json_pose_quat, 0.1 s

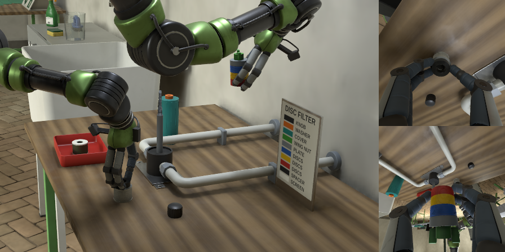R 585 -147 277, -37 32 -87, -64 -77 -1, 37, tips 0 -27 145, 12 27 146, -12 27 146. L 315 -51 50, -1 1 -100, 87 50 -1, 29, tips 0 23 145, 12 -23 146, -12 -23 146. Base. Camera -310 -1112 594, 58 75 -32, 80 -60 3
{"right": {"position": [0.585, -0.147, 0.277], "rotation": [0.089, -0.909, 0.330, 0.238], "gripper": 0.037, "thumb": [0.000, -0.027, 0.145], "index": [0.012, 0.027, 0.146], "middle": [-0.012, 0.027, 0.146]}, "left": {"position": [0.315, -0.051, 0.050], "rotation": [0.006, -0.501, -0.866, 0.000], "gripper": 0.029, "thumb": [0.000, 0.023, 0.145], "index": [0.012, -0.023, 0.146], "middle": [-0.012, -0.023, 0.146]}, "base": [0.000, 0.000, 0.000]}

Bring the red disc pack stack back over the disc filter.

{"right": {"position": [0.585, -0.146, 0.277], "gripper": 0.022, "thumb": [0.000, -0.016, 0.142], "index": [0.012, 0.017, 0.143], "middle": [-0.012, 0.018, 0.144]}, "left": {"position": [0.315, -0.051, 0.049], "gripper": 0.014, "thumb": [0.000, 0.019, 0.144], "index": [0.012, -0.020, 0.146], "middle": [-0.012, -0.020, 0.146]}}
